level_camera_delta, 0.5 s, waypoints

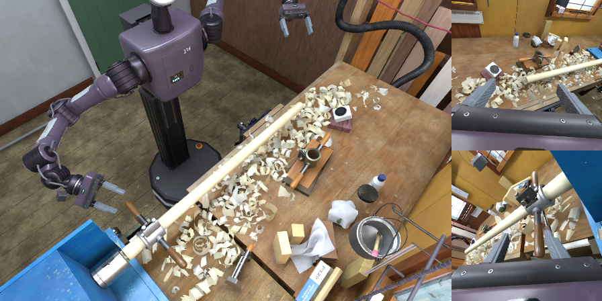R -367 874 416, 90 35 -25, -43 66 -62, 63. L 311 697 1122, 24 49 -84, -93 -12 -34, 110. Camera 1065, 0 81 58, 100 0 0

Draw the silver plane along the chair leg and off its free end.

R490513487503506502497 L499500500
